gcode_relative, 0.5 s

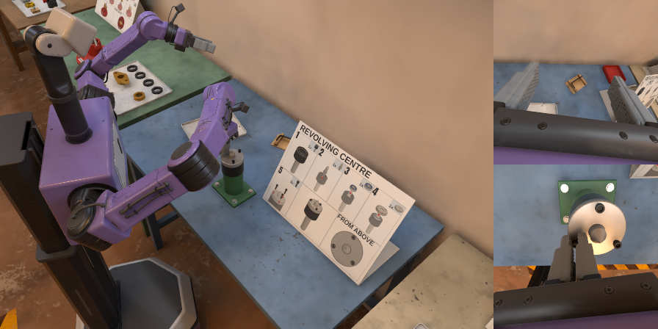R 436 50 979, 0 0 -100, 56 -83 0, 9. L 472 400 1153, 90 -18 -39, -3 -93 35, 94. Base. Camera 282 -899 1883, 17 68 -71, 97 -25 -1

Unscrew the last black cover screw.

T1 G91 G1 X0.1 Y-0.8 Z0.7 A0.3 B0.1 C60.4 S0.0
